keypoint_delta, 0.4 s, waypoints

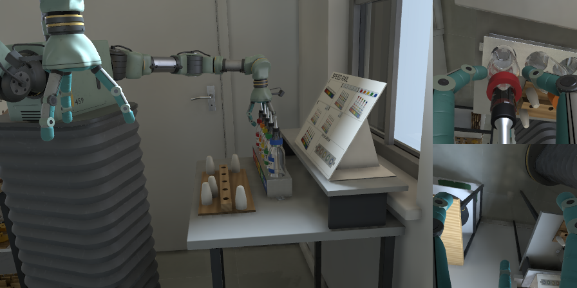R -249 117 638, 0 100 0, 34 0 94, 142, tips 0 -82 147, 71 41 147, -71 41 147. L 174 337 1525, 1 100 -1, 65 -2 -76, 54, tips 0 35 147, 30 -18 146, -30 -17 147. Base. Camera 516, -2 27 96, 100 7 0

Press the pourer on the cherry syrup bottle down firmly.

R505499503499501501499501501 L501446499497501502497499503t500500500i500500500m500500500 B500500500
